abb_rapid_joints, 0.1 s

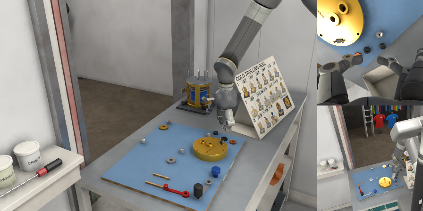R joints -4 38 -2 115 -6 31 40, 544 20 874, 0 -1 -100, 68 -73 1, 36, tips 0 -31 158, 30 125 157, 0 29 160, -30 125 157. Torso joints 819. Base. Camera 105 1147 1522, 52 -75 -41, -83 -55 -4
MoveAbsJ [-4.3,38.4,-2.1,114.8,-5.7,30.9,40.0], vmax, fine, tool0;
g_MoveTo 35.9;
Set_thumb [0.0,-30.7,158.3];
Set_index [30.3,124.6,156.9];
Set_middle [0.0,28.5,159.7];
Set_ring [-30.3,124.7,156.7];
Set_torso [819.1];
Set_base [0.0,0.0,0.0];

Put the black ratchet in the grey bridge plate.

MoveAbsJ [-4.9,39.4,-1.9,115.9,-4.7,28.4,41.1], vmax, fine, tool0;
g_MoveTo 36.6;
Set_thumb [0.0,-30.6,158.3];
Set_index [30.3,124.8,156.5];
Set_middle [0.0,29.3,159.5];
Set_ring [-30.3,124.7,156.6];
